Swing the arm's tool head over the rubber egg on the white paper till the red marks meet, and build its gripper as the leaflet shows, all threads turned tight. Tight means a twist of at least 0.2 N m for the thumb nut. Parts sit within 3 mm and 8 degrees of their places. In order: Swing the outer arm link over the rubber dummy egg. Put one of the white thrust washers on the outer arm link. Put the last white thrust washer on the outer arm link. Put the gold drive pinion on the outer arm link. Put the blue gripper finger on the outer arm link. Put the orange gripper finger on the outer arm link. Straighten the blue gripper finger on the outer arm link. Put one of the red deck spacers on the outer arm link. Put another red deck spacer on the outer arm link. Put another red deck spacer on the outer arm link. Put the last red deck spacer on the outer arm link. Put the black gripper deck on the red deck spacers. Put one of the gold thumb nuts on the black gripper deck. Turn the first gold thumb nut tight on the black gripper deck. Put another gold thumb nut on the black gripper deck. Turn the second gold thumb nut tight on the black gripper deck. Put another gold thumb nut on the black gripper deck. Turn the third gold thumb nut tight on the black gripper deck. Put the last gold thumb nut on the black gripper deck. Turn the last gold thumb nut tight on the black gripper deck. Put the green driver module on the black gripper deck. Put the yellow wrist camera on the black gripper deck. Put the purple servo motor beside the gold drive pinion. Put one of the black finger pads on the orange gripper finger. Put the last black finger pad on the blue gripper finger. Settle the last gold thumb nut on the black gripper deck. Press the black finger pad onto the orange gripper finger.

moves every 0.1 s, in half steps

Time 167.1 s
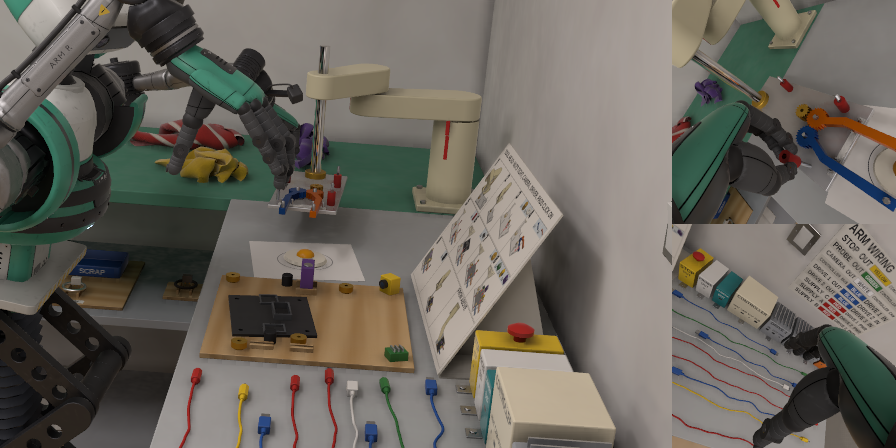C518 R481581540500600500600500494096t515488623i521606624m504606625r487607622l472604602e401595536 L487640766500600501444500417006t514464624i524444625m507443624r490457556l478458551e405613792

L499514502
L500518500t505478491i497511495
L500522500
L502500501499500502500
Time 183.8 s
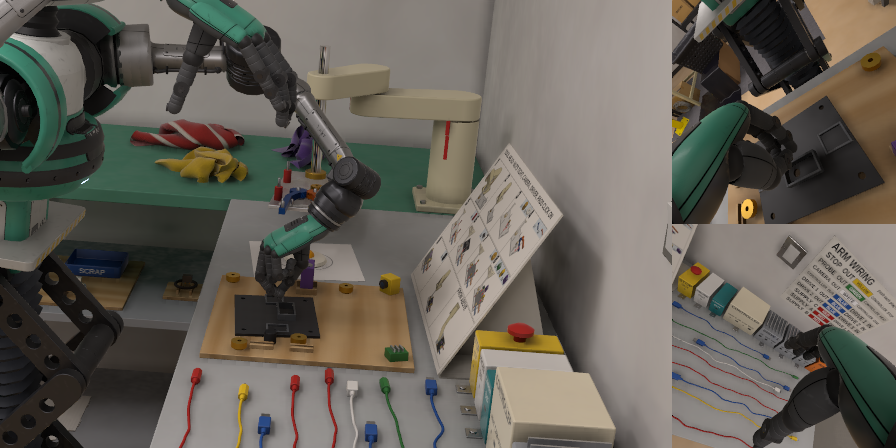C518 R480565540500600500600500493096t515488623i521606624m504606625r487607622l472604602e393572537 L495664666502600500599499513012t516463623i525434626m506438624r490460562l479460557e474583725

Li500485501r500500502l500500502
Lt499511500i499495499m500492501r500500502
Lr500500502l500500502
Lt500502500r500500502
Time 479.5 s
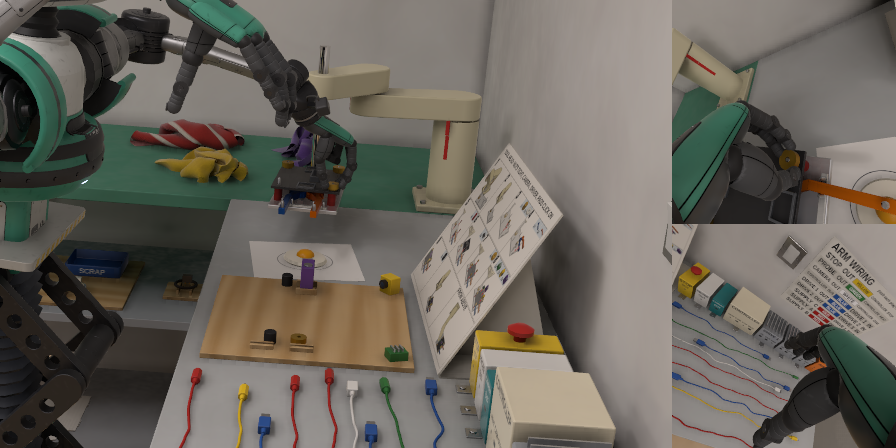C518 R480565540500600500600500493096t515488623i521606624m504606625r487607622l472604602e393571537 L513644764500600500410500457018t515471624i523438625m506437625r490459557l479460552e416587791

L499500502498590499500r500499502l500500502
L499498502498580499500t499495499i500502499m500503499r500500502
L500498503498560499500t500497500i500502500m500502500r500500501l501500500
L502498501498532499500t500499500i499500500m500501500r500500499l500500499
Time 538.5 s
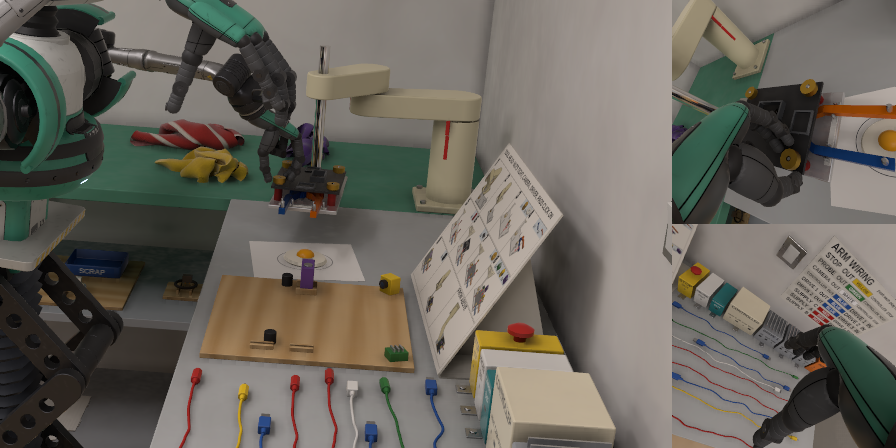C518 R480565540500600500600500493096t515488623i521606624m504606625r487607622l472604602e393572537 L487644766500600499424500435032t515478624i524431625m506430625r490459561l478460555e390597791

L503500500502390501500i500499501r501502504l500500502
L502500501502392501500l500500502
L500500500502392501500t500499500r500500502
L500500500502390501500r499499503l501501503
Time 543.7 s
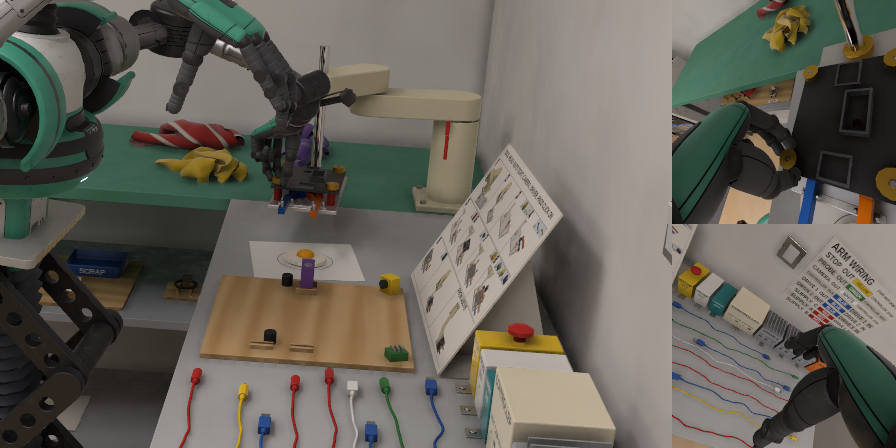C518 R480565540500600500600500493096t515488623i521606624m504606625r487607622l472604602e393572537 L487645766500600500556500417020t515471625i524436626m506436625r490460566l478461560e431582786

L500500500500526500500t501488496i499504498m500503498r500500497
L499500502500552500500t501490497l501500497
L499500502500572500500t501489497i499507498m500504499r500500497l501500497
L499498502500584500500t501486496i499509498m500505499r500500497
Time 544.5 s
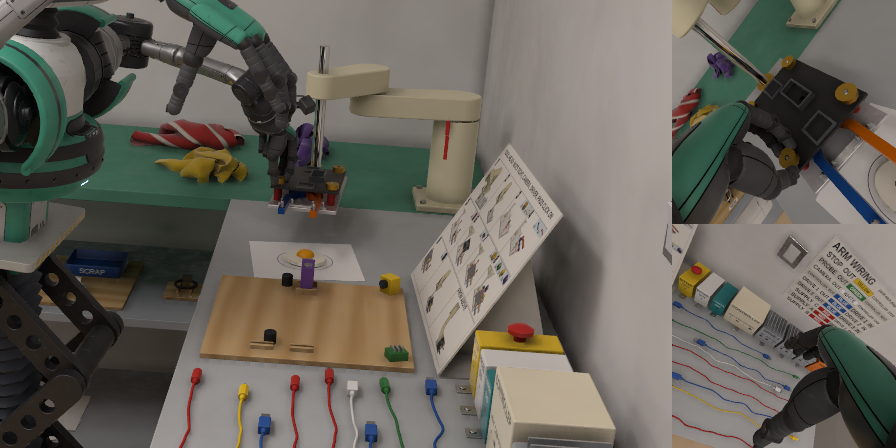C518 R480565540500600500600500494096t515488623i521606624m504606625r487607622l472604602e394572537 L487645766499600500454500411016t515469624i524437625m506438624r491460559l479461553e408591792

L500498500500592500500t501486496i498508498m500503499l500499498
L501498498498590499500t501488496i499506498r499499498
L500498500498590499500t501489497m500502499r499499499l500499499e411534484
L500498500498590499500t501490497i499506498l500499499
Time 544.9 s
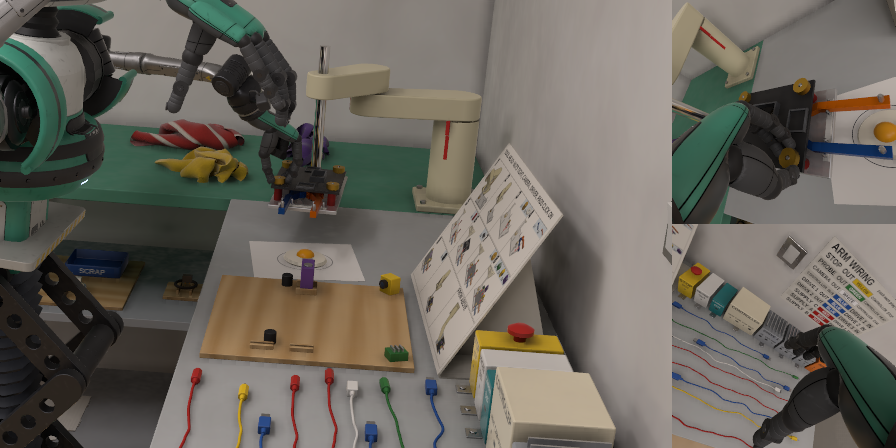C518 R480564540500600500600500493096t515488623i521606624m504606625r487607622l472604602e393572537 L487645766499600501409499458017t515469624i524436625m506437624r490459557l479459552e388599791

L500498500498580499500t500491498i499507498r500499499e449520485
L500498500498566499500t500493499i499505499m500502500
L501498498498542499500t500498500i500502500m500501500
L500498500498518499500t500500499i500499500m500499500r500501501
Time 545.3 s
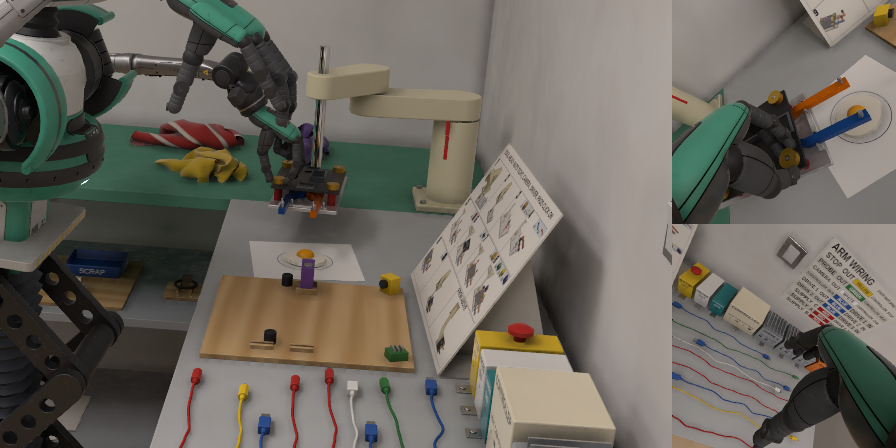C518 R480565540500600500600500493096t515488623i521606624m504606625r487607622l472604602e393572537 L487645766500600501400500498018t515470625i524436626m506437625r490458556l478459551e381601789

L500498500t500501500l500500501
L500496500498492499500t500501500i500498500m500498500
L500496500500466500500t500502500i500497500m500497500
L500498500500436500500t500506500i500495500m500494500r500500501l500501501e525500505
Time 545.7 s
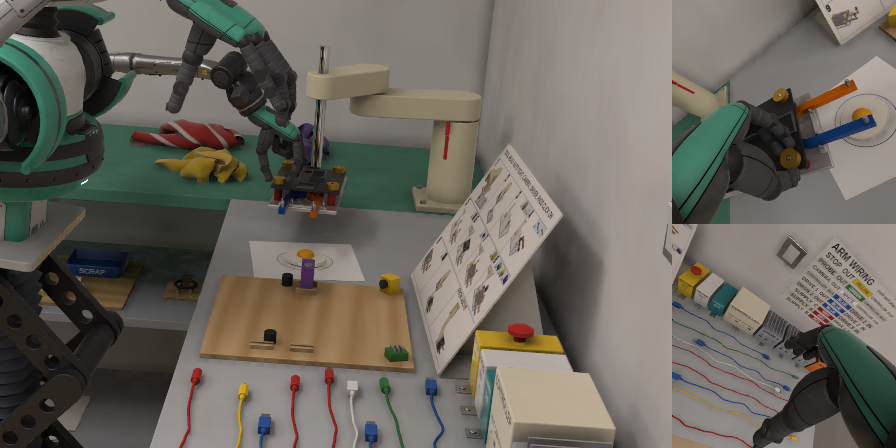C518 R480565540500600500600500493096t515488623i521606624m504606625r487607622l472604602e393572537 L487644766500600500402500482023t515472624i524433626m506434625r490459557l478459552e381600789

L501500498500412500500r500500503l500500502
L501500498500400500500t500504500l501502503
L501500498502394501500r500501506l501501505
L500500500502392501500
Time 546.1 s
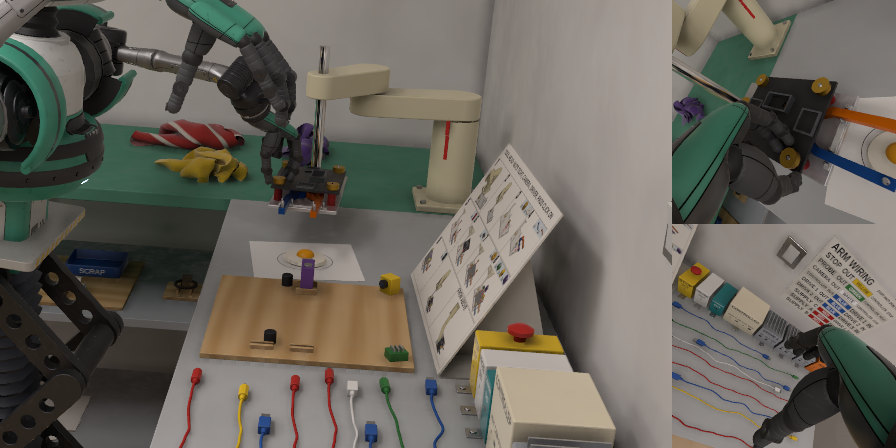C518 R480565540500600500600500493096t515488623i521606624m504606625r487607622l472604602e393572537 L487644766500600499438499421032t515477624i524430626m506430625r490460562l479461556e395595792

L502500501502392501500r500500504l500500504
L502498501502392501500r500500502l500500502
L502498501502390501500r500500502e612454480
L500500500502394501500t500497500i500503500m501502501l500500501
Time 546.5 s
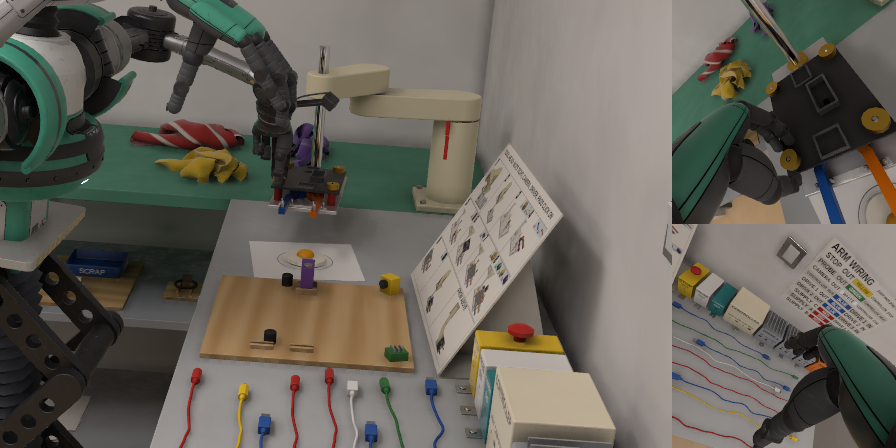C518 R480565540500600500600500493096t515488623i521606624m504606625r487607622l472604602e393572537 L487644766501600499512499401032t515477624i524430626m506430625r490460565l479461559e419586791

L500498500503404503500t500495500i500506500m501504501e575468474
L497500500500420503500t500495500
L500500500500452503500t500495500i500505500m500506500
L499504502t500497499i500502499m499502499
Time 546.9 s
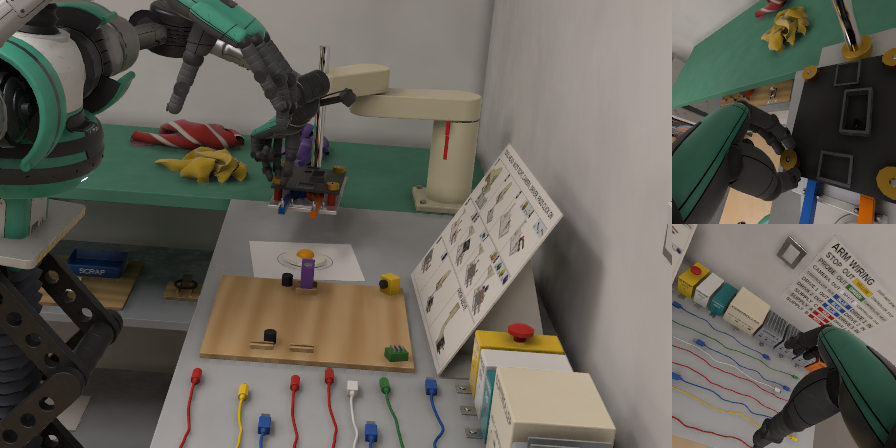C518 R480565540500600500600500493096t515488623i521606624m504606625r487607622l472604602e393572537 L487645766500600500556500417021t515472625i524436626m507435626r490460566l478461560e430582786

L499502502500498500500t501489497i499505498m499505498r500499498l501500498
L499500502500504500500t502482494i498508497m499507496r500500497
L500500500500526500500t502480493i498509497m500508496l501500497
L499500502500552500500t502479493i498511497m500508497r500500497
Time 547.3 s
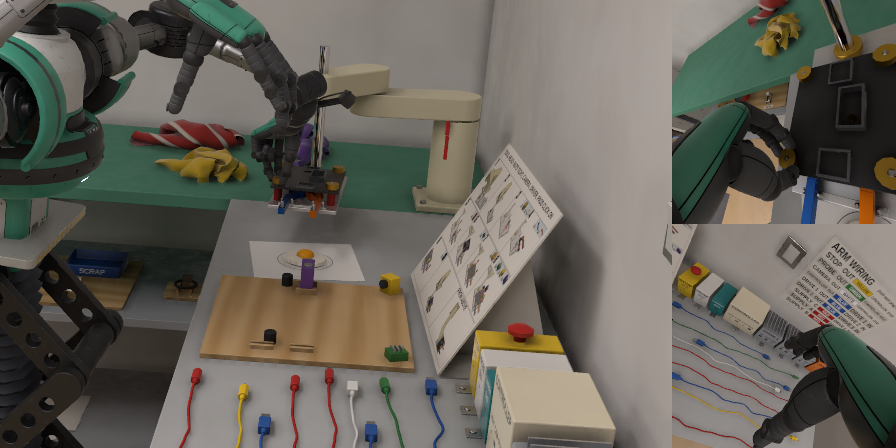C518 R480565540500600500600500493096t515488623i521606624m504606625r487607622l472604602e393572537 L487645766500600500545500411016t515469623i523437625m506438624r490460563l479461557e430582787

L499498502500574500500t502479493m500508497r500500497l501500498
L499498502500584500500i499511497r500500497l500500498
L500498500500590500500t502480493m500507497r500500497l500500498
L500498500500592500500t502482494i499509497m500506498l500500498e412538520
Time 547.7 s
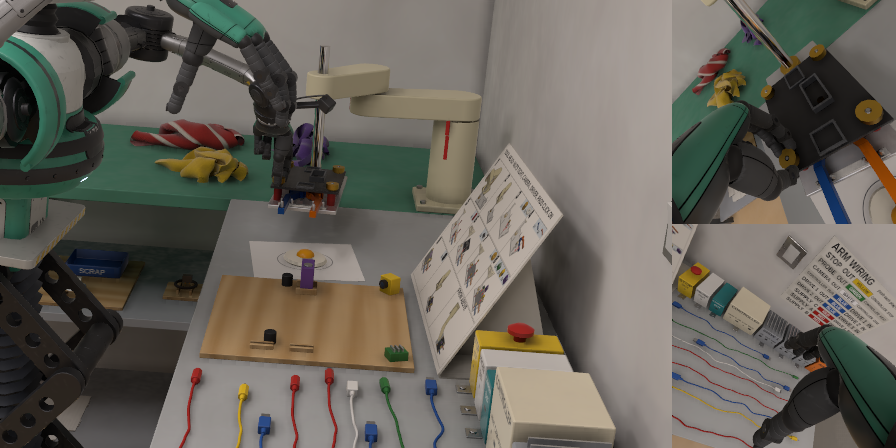C518 R480565540500600500600500493096t515488623i521606624m504606625r487607622l472604602e393572537 L487645766500600500485500401015t515469624i524438625m506438624r490460560l479461555e418586791

L500498500500592500500t501485495i498508497m500505498r500499497l500499498e402550510
L500498500498590499500t501486496i498507498m500504499l500499498
L501498498498590499500t500487496l500499498
L498498499498590499500t500488497i499507498r499499498e403544488
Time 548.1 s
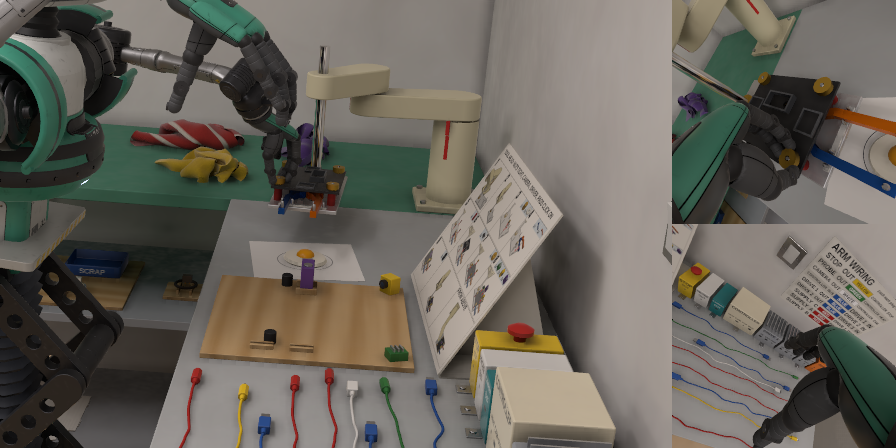C518 R480564540500600500600500493096t515488623i521606624m504606625r487607622l472604602e393572537 L487645766499600500428500431016t515469624i524437625m506438624r491459557l479459552e397595792

L498498499498592499500t500489497l500499499
L500498500498590499500t500490497i499507498m500504498r499499499l500499499
L500498500500580497500t501491497i499506498r500498499e449516485
L500498500500566497500t500493498i499504499m500503499r500499500
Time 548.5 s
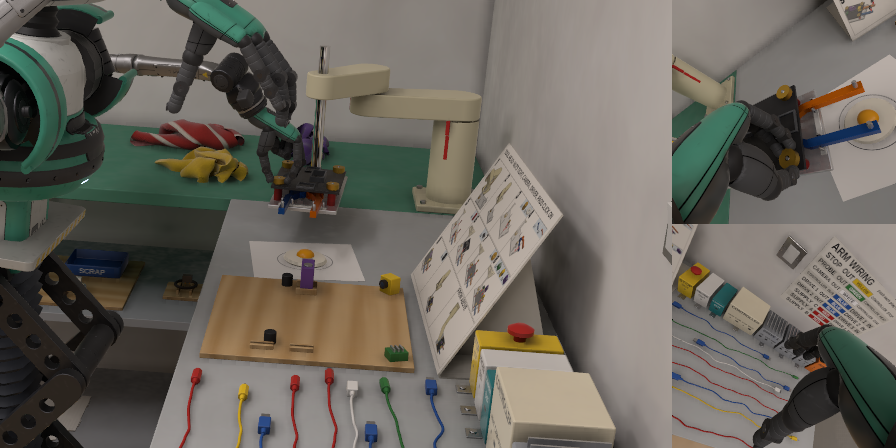C518 R480565540500600500600500493096t515488623i521606624m504606625r487607622l472604602e393572537 L487645766500600501401500485017t515469624i524437625m506438624r490458556l478458551e383601789

L500498500498542499500t500498500i500501500m500501500
L500498500498518499500t500501500i500499500m500499500r500501500
L500496500i500499500m500499500r500501500
L500496500500492500500t500501500i500498500m500498500
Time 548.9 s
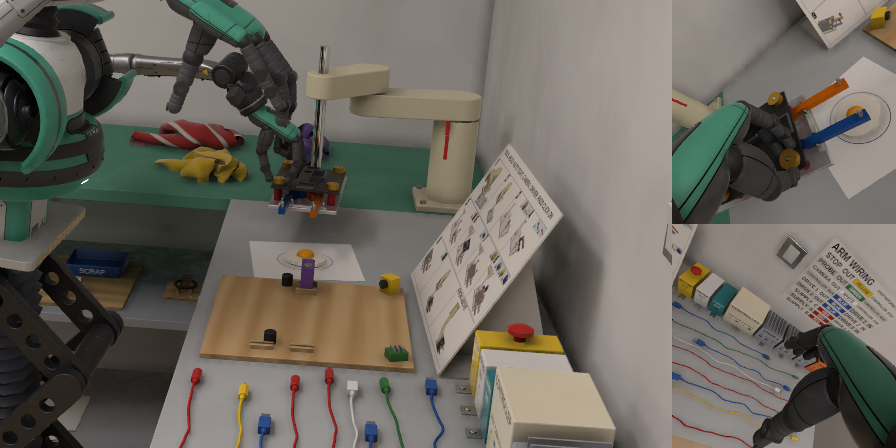C518 R480565540500600500600500493096t515488623i521606624m504606625r487607622l472604602e393572537 L487644766500600500400500498020t515471624i524436625m506436625r490458556l478458551e381601788

L500496500500466500500t500502500i500497500m500497500e509502502
L498498499499438502500t500505500i500494500m500494500r500501502l500501501
L500500497500414500500t500505500l501502503e546488513
L501500498500398500500r500501506l501502506
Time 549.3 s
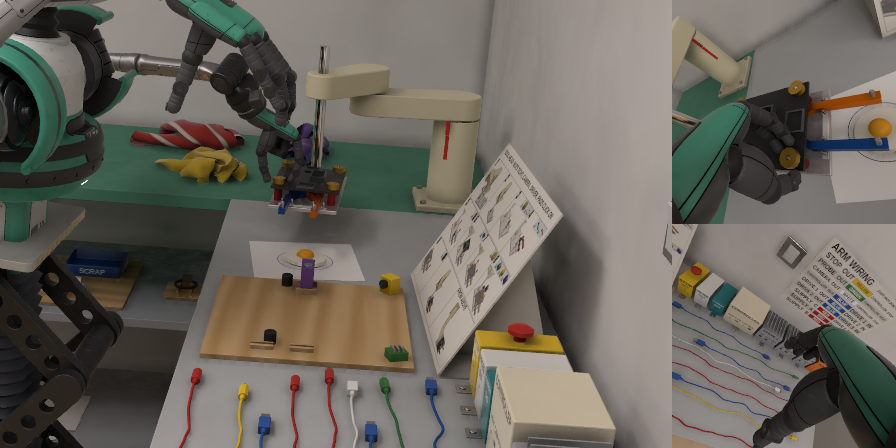C518 R480564540500600500600500493096t515488623i521606624m504606625r487607622l472604602e393572537 L487644766500600500413500451030t515475624i524430625m506430625r490460558l478460553e385600790

L503500500500392500500t500502500m501499500r500501504l500500504
L502500501502392501500l500500502
L502500501502392501500r500500502l500500502
L500500500502392501500r500500502
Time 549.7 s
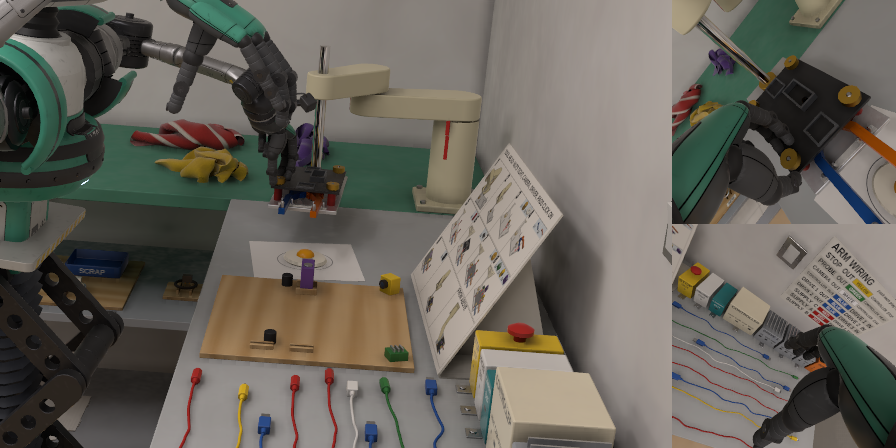C518 R480565540500600500600500493096t515488623i521606624m504606625r487607622l472604602e393572537 L487645766501600499474499404032t515477624i524430625m507430625r490460562l478460557e408591792

L500498500502392501500r500500502e612452480
L500498500502394504500r500500502l500500502
L500498500500404503500r500500502
Re500502500 L500500500500422503500e552480479
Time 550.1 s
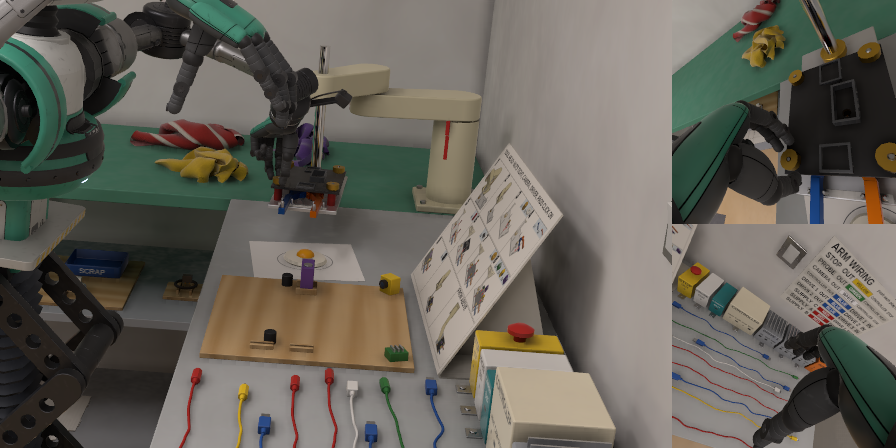C518 R480565540500600500600500493096t515488623i521606624m504606625r487607622l472604602e393572537 L487644766501600500544500410032t515477624i524430625m507430625r490460565l478460559e427583788

L500498500502454501500r500499501
L500498500500482500500
hold
hold
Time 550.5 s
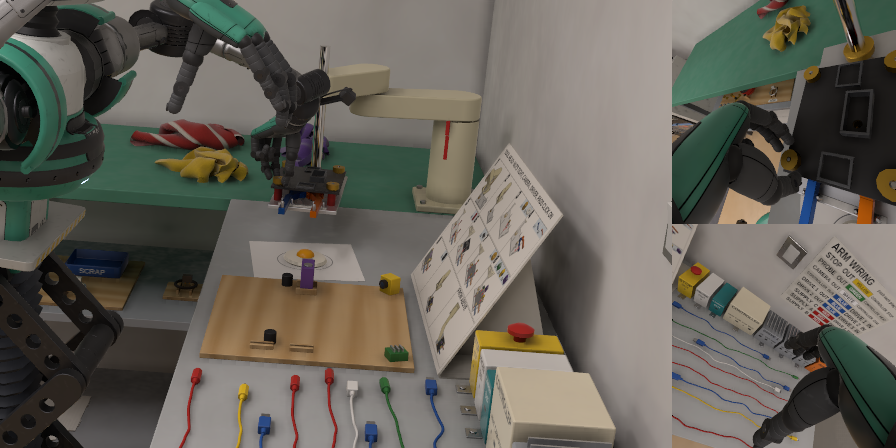C518 R480565540500600500600500493096t515488623i521606624m504606625r487607622l472604602e393572537 L487644766501600500557500418032t515477624i524430625m507430625r490459566l478460559e430581786

L500502503t500498500i500503500m500502500
L502504501t500496500i500505500m500504500
Lt500496500i500505500
Lt500496500i500506500m500504500
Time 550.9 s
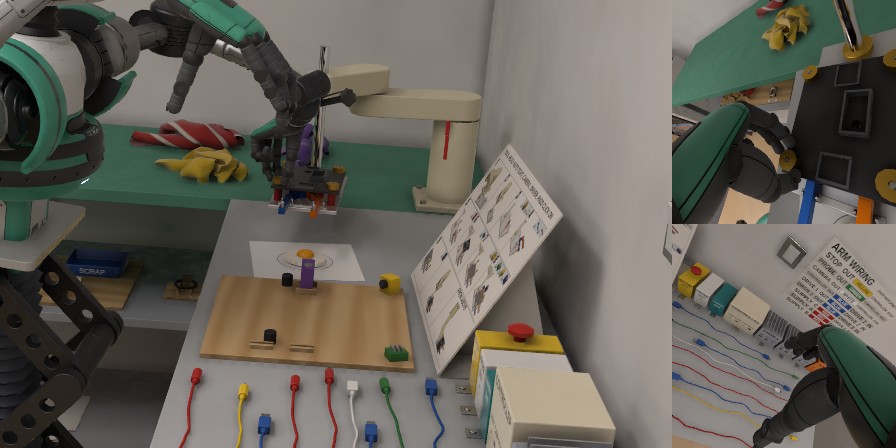C518 R480565540500600500600500493096t515488623i521606624m504606625r487607622l472604602e393572537 L487645766500600500556500417024t515473624i524434626m507434625r490459566l478460559e430581786

L500500500t500496500m500504500
L500500500500504500500t500499500
L499500502500526500500t501494498i499503499m500502499
L499500502500552500500t501487496i499506498m499504498r500500497l501500498
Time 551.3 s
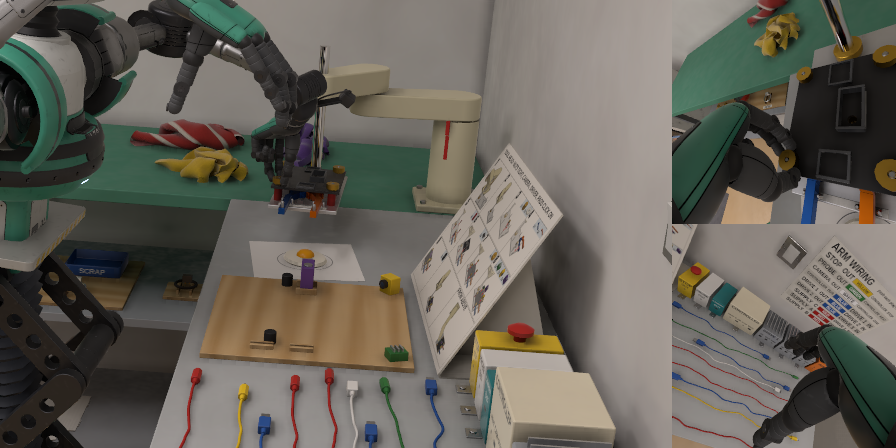C518 R480565540500600500600500493096t515488623i521606624m504606625r487607622l472604602e393572537 L487645766500600500545500411019t515472624i524438625m507437624r490459566l478460559e429582787

L500500500500574500500t501491498i499503499m500502499
L497498500500586500500t500489497i499504498m500503499r500500497l501500497
L497498500500590500500t500487496i499506498m500504498r500500497
L499498502500590500500t500485496i499507498m500505498l501500498
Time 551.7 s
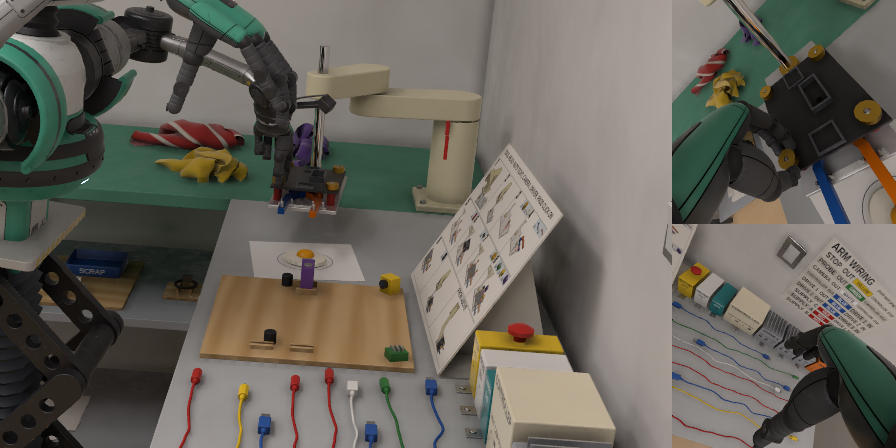C518 R480565540500600500600500493096t515488623i521606624m504606625r487607622l472604602e393572537 L487645766500600500485500401017t516470624i524438625m506437624r490460562l479460556e417586791

L500498500500590500500t500483494i499508497m499506497r500500497l500500498
L498498499501590498500t500482494i499508497m500507497r500500497l500500498e395554505
L500498500500592497500t500481494i498510497m500509497l500500498
L500498500498592499500t500482494m500508497r500499497l500499498
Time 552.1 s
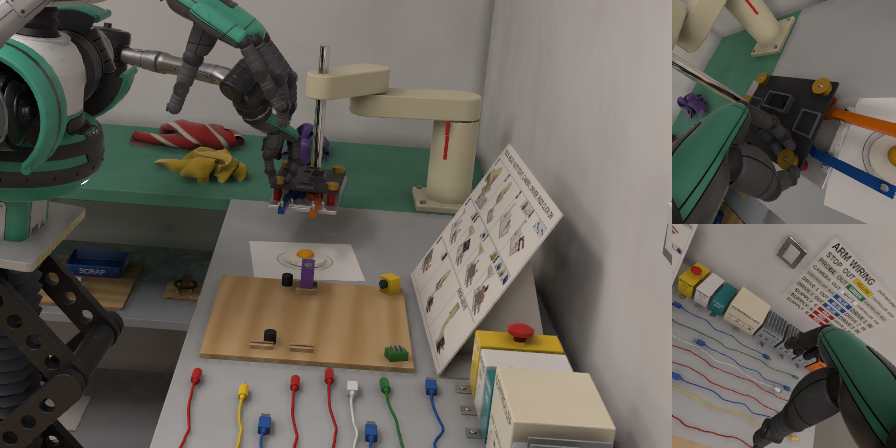C518 R480565540500600500600500494096t515488623i521606624m504606625r487607622l472604602e394572537 L487645766499600500427500431016t515469624i523439625m507437624r490460559l479460554e397596792

L499496502500590500500l500499498
L499498502498588499500t500483495i499508497m499507497l500499498e428526483
L500498503500580497500t500485496i499508498m499507498r499499499
L500496503500568497500t500489497i499506498m500505498
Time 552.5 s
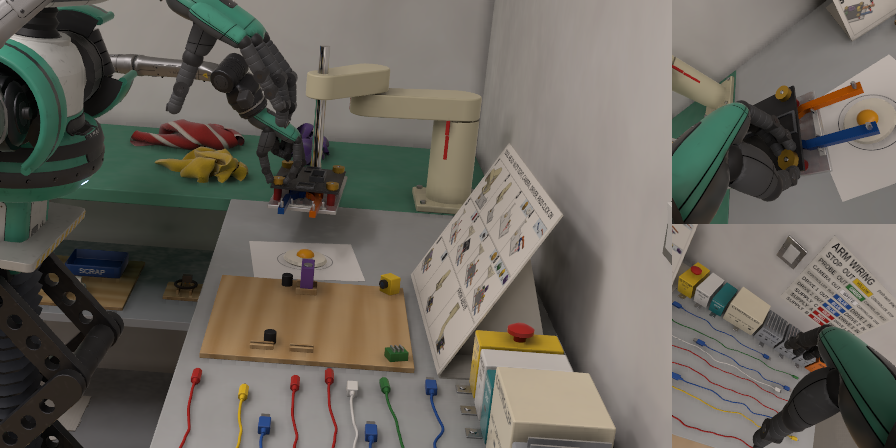C518 R480565540500600500600500493096t515488623i521606624m504606625r487607622l472604602e394572537 L487645766500600501401500485016t515470624i524439625m506438624r490458557l478459552e383601789

L500496503498542499500t500496499i500502500m500502500r500499500e487508494
L503498503498518499500t500500499i500499500m501499500r501501501l500500501
L502496501498504499500t500501500i500499500m500498500
L500496500498492499500t499501500i499498500m500497500
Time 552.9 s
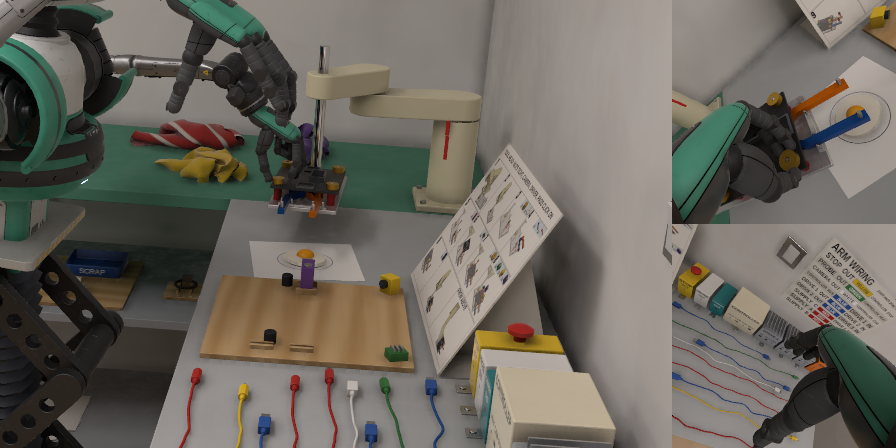C518 R480565540500600500600500493096t515488623i521606624m504606625r487607622l472604602e393572537 L487645766500600501400500498021t516472624i524437625m506436625r491459557l478459552e381602788

L500496500500466500500t499501500i500497500m500497500
L500498500499436502500t499504500i500493500m500495500r500500501l500501501
L501500498500414500500r499500504l501502503e546488513
L501500498500400500500m500496500r499501504
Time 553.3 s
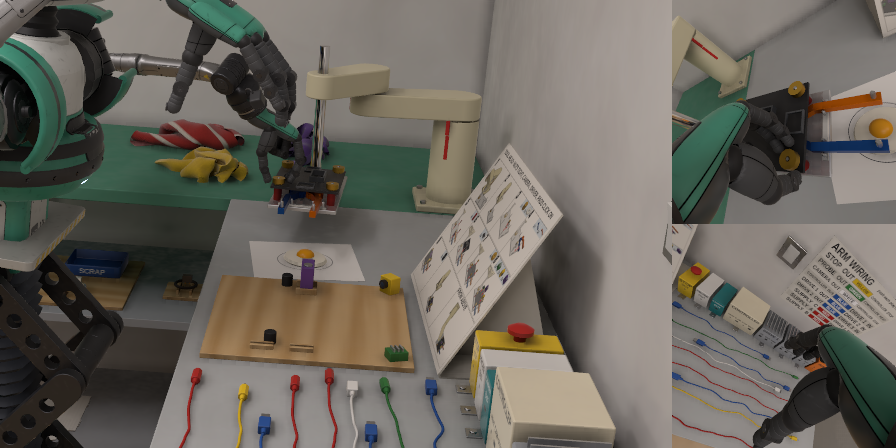C518 R480565540500600500600500493096t515488623i521606624m504606625r487607622l472604602e393572537 L487644766500600500413500451030t515476624i523431625m506431625r490459560l479461554e386600790

L503498500500394500500i500498500r500502503l501502503
L500500500502392501500m500499501r500500504l500500502
L500502500502392501500l500500502
L500500500502392501500r500499503l500500502
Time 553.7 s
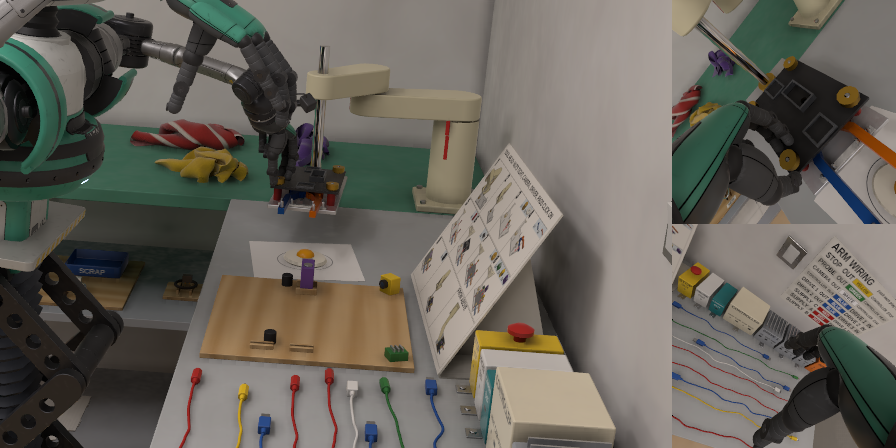C518 R480565540500600500600500493096t515488623i521606624m504606625r487607622l472604602e393572537 L487645766501600499473500404032t515477624i523430625m506430625r490460564l479461557e408590792

L500498500502392501500
L500498500500394503500t500498500i500503500m500503500r500500502l500500502e596458474
L500500500500404503500t500496500i500505500m500506500
L500500500500420503500t500496500i500505500
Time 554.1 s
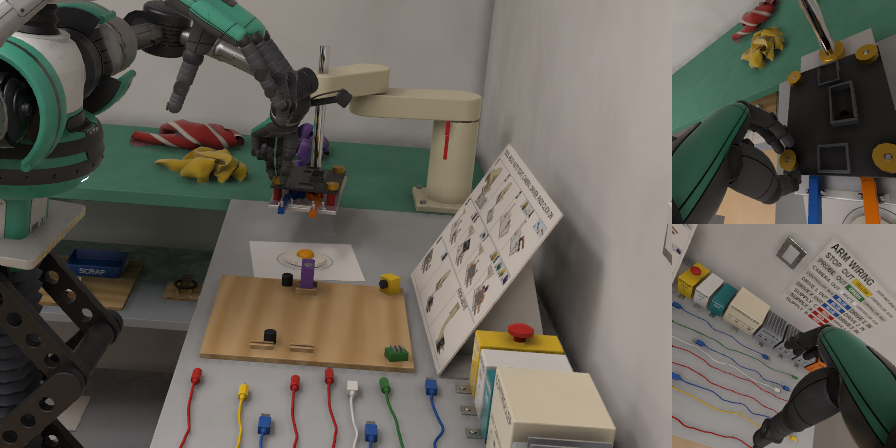C518 R480565540500600500600500493096t515488623i521606624m504606625r487607622l472604602e393572537 L487644766501600500544500410026t515474624i524433625m506434626r490460566l479461559e427582788

L497502500500452503500t500496500i500505500m500505500
L500502500t500496500i500504500
hold
L500500500500504500500m500502499
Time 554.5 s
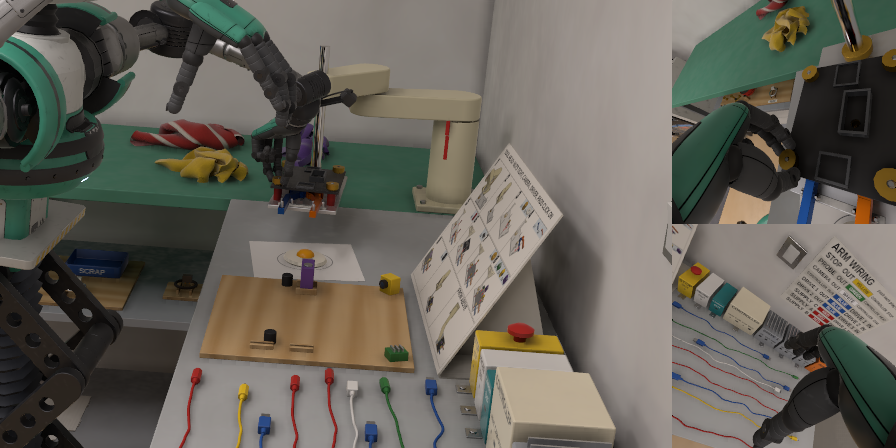C518 R480565540500600500600500493096t515488623i521606624m504606625r487607622l472604602e393572537 L487645766500600501556500417020t515471624i524437626m506436626r490460566l479461559e431582786

L500500500500526500500t501491497i499505498m500506497r500500497l500499498
L500500500499552502500t502485495i499508497m500509496l501500497
L500500500499574502500t501487496i499507498m500507497l501499497
L500500500498586499500t501487496i499507498m500507498r500500497l501499497
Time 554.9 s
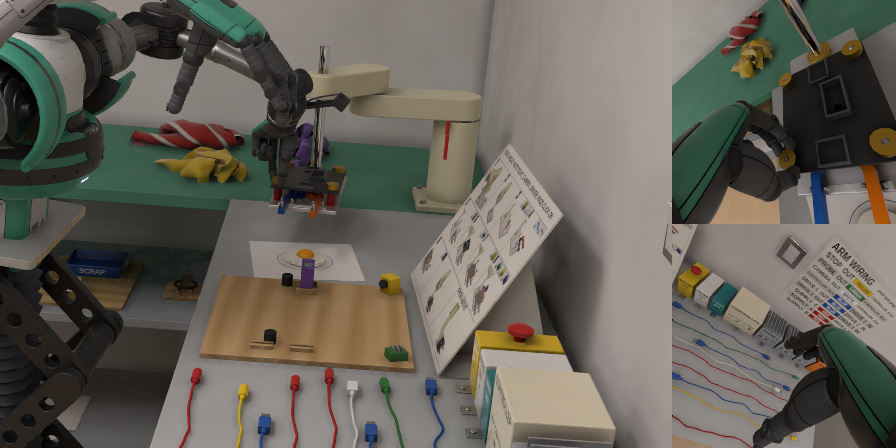C518 R480565540500600500600500493096t515488623i521606624m504606625r487607622l472604602e393572537 L487645766499600500518500402017t516470624i524438625m506438625r490460563l479461556e425583788

L500498500500590497500t500485496i499507498m499508498
L498498499500590500500m499508497r500500497l500500498e412538520
L498500499500590500500r500500497l500500498
L500500500500590500500t500487496i499506498m500506497l500500498
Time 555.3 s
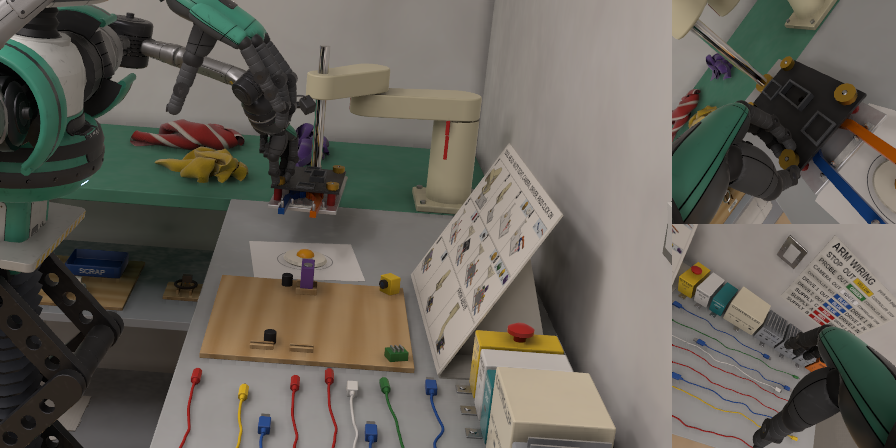C518 R480565540500600500600500494096t515488623i521606624m504606625r487607622l472604602e394572537 L487645766500600500454500411016t516469624i524438625m505439625r491460560l479460554e408590792

L500498500500590500500t499489497i499505499m501505498r500499497l500499498e396542498
L499498502500590500500t499490497i499504499l500499498
L500498500498590499500m500504499
L500500500498588499500t498491498r499499498l500499499e425518486
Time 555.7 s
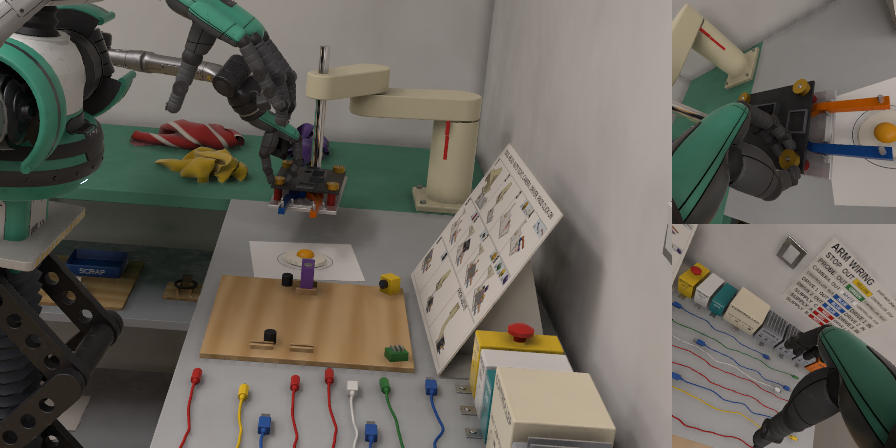C518 R480564540500600500600500493096t515488623i521606624m504606625r487607622l472604602e393572537 L487645766499600501409500458017t516470624i524438625m506438625r491459557l479459552e388597791

L500498500498580499500t498492498i499504499
L499498502498566499500t499494498i499503499m500503498r500499499e468508491
L500500503498542499500t500498500i500501500m500501500r500500501
L502498501497518500500t501500500i500499500m500499500r501501501l500501500
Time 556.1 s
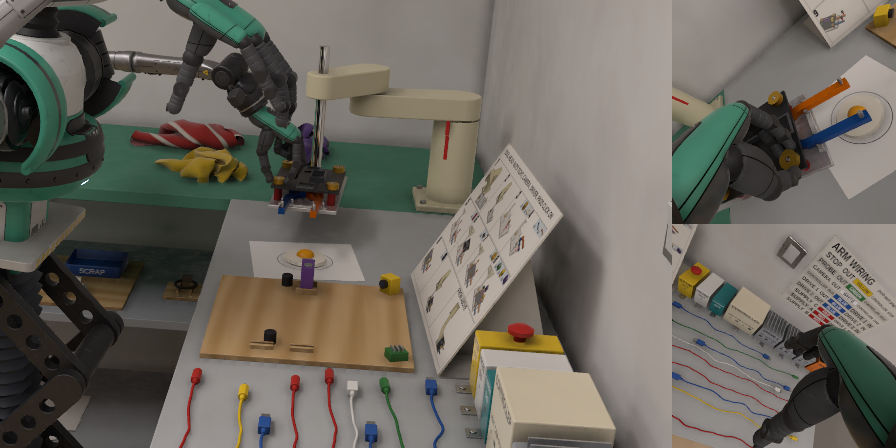C518 R480565540500600500600500493096t515488623i521606624m504606625r487607622l472604602e393572537 L487645766500600501400500498018t516471624i524438625m506438625r490458557l478458551e381599789

L500496500497502500500t500501500m500498500
L500496500497492500500t500501500i500498500m500498500
L500498500500466500500t499502500i500497500m500497500
L500500500500438500500t499505500i500493500m500493500r500500501l501500501e525496505
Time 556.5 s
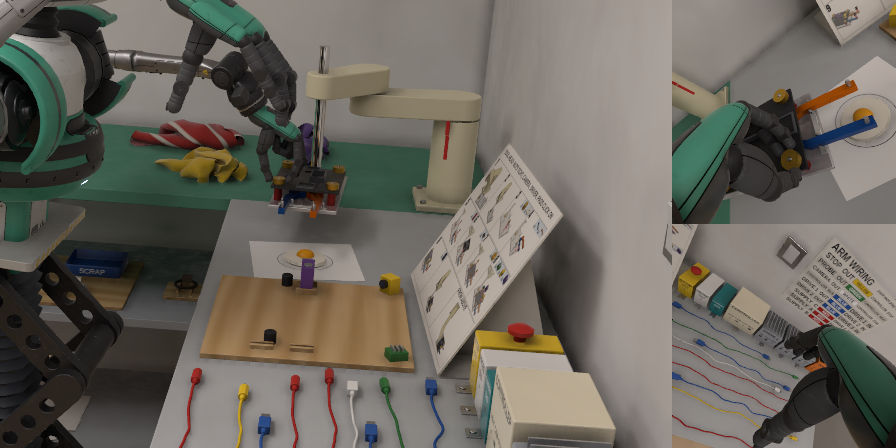C518 R480564540500600500600500493096t515488623i521606624m504606625r487607622l472604602e393572537 L487644766500600501402500482023t516473624i524435625m506435626r491459557l478459551e382599789

L498500499500414500500t499505500r499501502l501501503
L501500498500398500500t499503500m501496500r499499505l500501503e578480517
L501500498500392500500r499500504l500501506
L502498501500392500500r500500503
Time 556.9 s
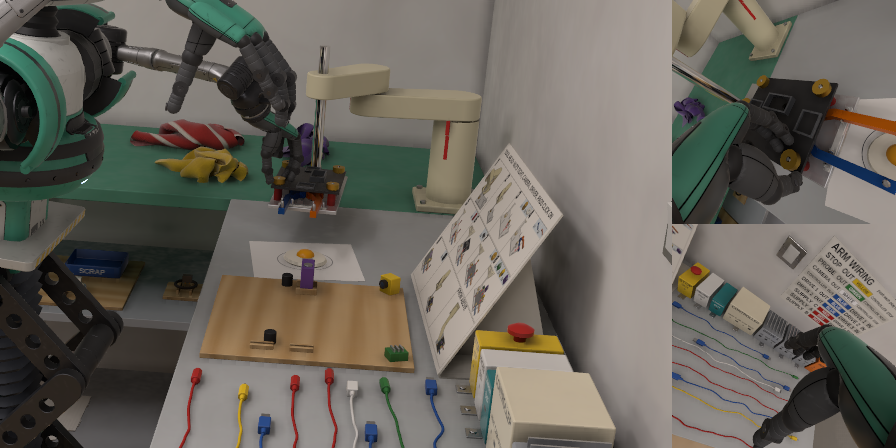C518 R480565540500600500600500493096t515488623i521606624m504606625r487607622l472604602e393572537 L487644766501600499438500421032t515477624i524429626m506430625r490459562l478461556e395595792

L502500501502392501500r500500502
L500500500503392503500r500500502l500500502
L500500500500392503500r500500502
L500500500500394503500r500500502e595466476
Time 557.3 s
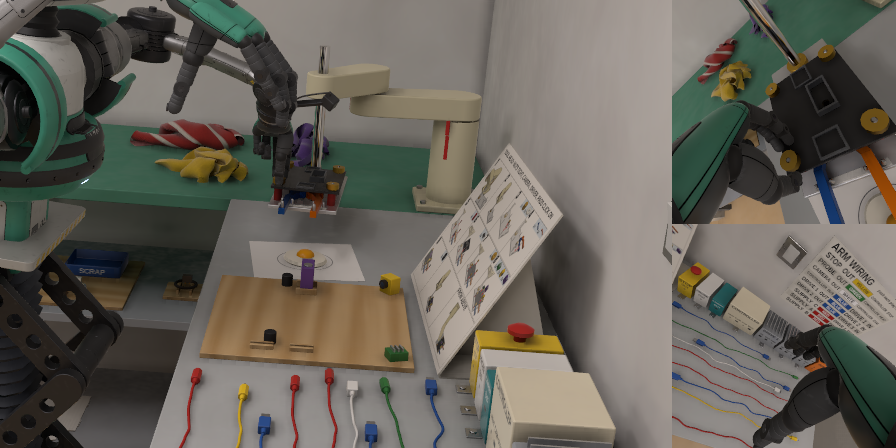C518 R480565540500600500600500493096t515488623i521606624m504606625r487607622l472604602e393572537 L487644766501600500512499401032t515477624i524429626m507430625r490459564l478461559e419586791

L500500500500404503500r500500502
L500498500500420503500
L497498500500452503500e529486488
hold
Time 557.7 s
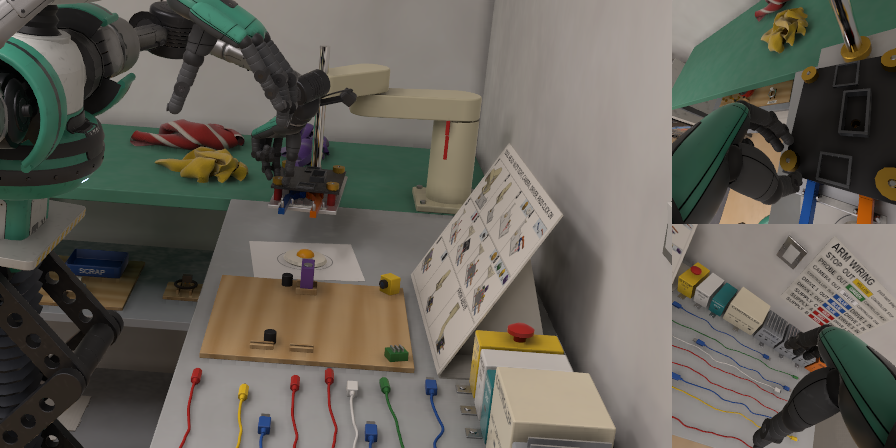C518 R480564540500600500600500493096t515488623i521606624m504606625r487607622l472604602e393572537 L487644766500600500556500417032t515477624i524429626m507430625r490459566l478461559e430582787

L500498500500498500500
hold
L500500500t500497500i500503500m500503500
L500502500t500495500i500506500m500505500
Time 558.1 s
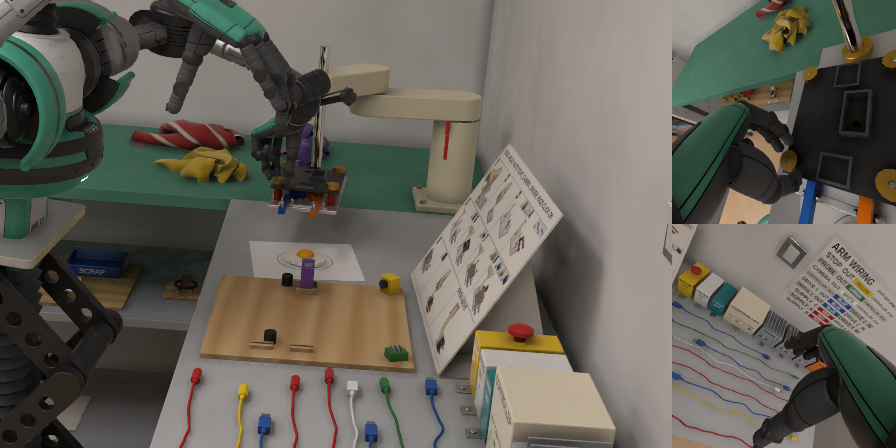C518 R480565540500600500600500493096t515488623i521606624m504606625r487607622l472604602e393572537 L487644766500600500556500417029t515475624i524431626m507431626r490459566l478461559e430582786

L501504498t500495500m500506500
L498504499t500495500i500506500m500506500
L498502499t500497499i500502499m500502499
Lt501489497i499506498m499505498r500500498l501500499
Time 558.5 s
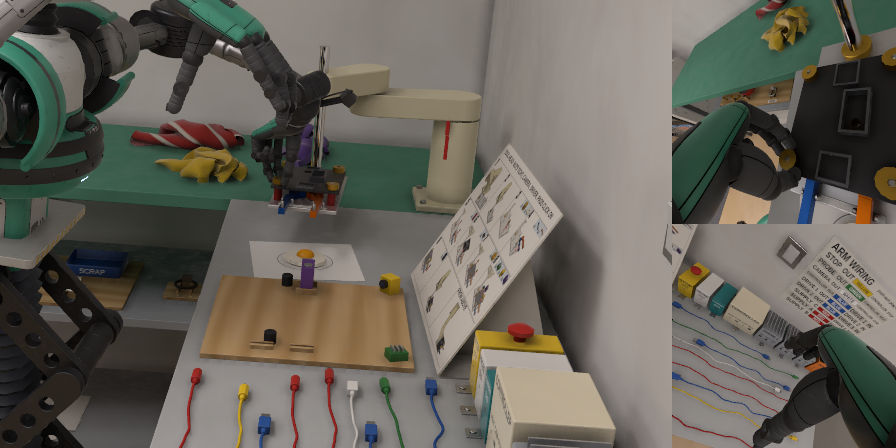C518 R480565540500600500600500493096t515488623i521606624m504606625r487607622l472604602e393572537 L487645766500600500556500417020t516471624i524437625m507436625r490459566l478461559e431582786

L500500500500504500500t501481494i498508497m499508496r500500497l501500497
L500500500500526500500t501479493i498509497m499510496
L499500502500552500500t500486496i499506498m500507497r500500497
L499498502500572500500t500488497r500500497l501500498
